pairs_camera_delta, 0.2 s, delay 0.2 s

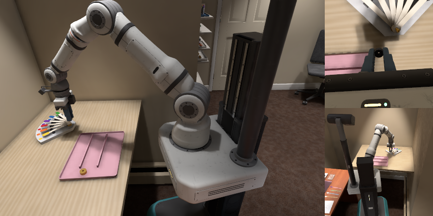R -450 45 964, 3 86 51, -7 -51 86, 17. Base. Camera 615, -2 -86 -51

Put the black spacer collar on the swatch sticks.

position x=-40 y=-13 z=+39 rotation rx=+0.0 ry=-0.5 rz=+0.0 grip=-17 | base forward=+0 left=+0 turn_left=+0.0
